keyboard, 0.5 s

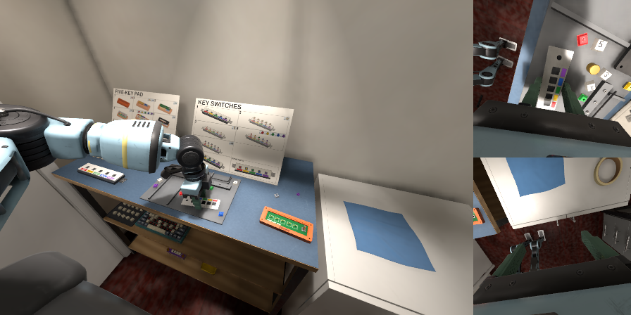R 454 273 81, 0 100 0, 95 0 -32, 110. L -126 450 353, 0 100 0, 16 0 99, 40. Base. Camera 473, 0 60 80, 100 0 0

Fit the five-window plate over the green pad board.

L> d47 r34 s13 e37 j1 x3
